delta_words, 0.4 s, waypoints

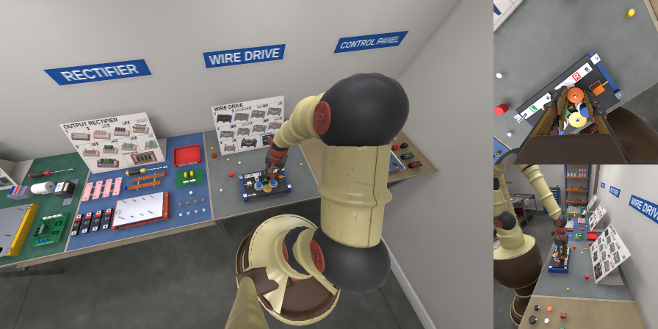R 137 790 407, 1 100 -1, 92 -1 -38, 35. Base. Camera 1730, 0 86 51, 100 0 0

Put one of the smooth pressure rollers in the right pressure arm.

R right 0 tipaway 0 open 15
